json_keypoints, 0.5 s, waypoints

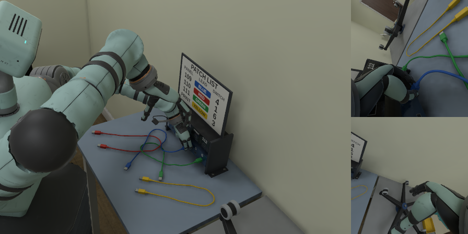R 404 -1 1309, 0 0 -100, 100 0 0, 81, tips 13 -10 103, 18 89 104, 3 90 105. L 489 429 841, 24 16 -96, -57 82 -1, 9, tips 14 -28 104, 21 -50 106, 5 -50 105. Base. Camera 420 -664 1824, 1 80 -61, 100 4 8
{"right": {"points": [404.8, -1.0, 1428.7, 354.1, -0.8, 1308.9, 454.7, -0.8, 1308.5], "thumb": [12.6, -10.3, 103.3], "index": [17.8, 89.0, 104.3], "middle": [3.4, 89.6, 105.3]}, "left": {"points": [459.4, 409.2, 955.7, 480.3, 440.8, 840.9, 497.2, 416.7, 841.1], "thumb": [14.0, -27.7, 104.2], "index": [20.6, -49.8, 105.8], "middle": [5.0, -49.7, 105.3]}, "base": [0.0, 0.0, 0.000]}

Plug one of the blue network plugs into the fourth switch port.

{"right": {"points": [405.5, -0.4, 1428.5, 354.7, -0.4, 1308.8, 455.3, -0.3, 1308.3]}, "left": {"points": [461.0, 411.7, 954.7, 484.6, 439.5, 840.0, 496.1, 423.2, 840.2], "thumb": [17.0, -62.6, 85.3], "index": [15.9, -28.8, 95.9], "middle": [4.4, -31.7, 95.3]}}
